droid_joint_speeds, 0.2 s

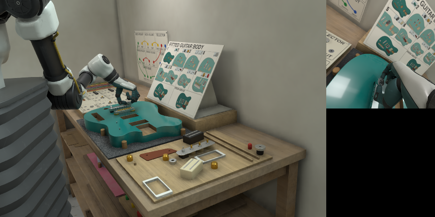R joints 23 -3 75 -37 -85 69, 520 -306 908, 0 0 -100, 35 -94 0, 9, tips 18 30 107, 18 64 107, 6 45 69, -10 42 62, -22 40 56. Torso joints 457. Base. Camera -728 -536 1272, 95 6 -30, 4 -100 -7

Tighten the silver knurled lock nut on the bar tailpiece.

[0.00, 0.00, 0.00, 0.00, 0.00, 0.00, 0.86, -0.007, -0.007, 0.001, 0.004, 0.012, 0.000, 0.000, 0.000, 0.000, 0.000, 0.000, 0.000, 0.000, 0.000, 0.000, 0.000, 0.000, 0.000, 0.00]
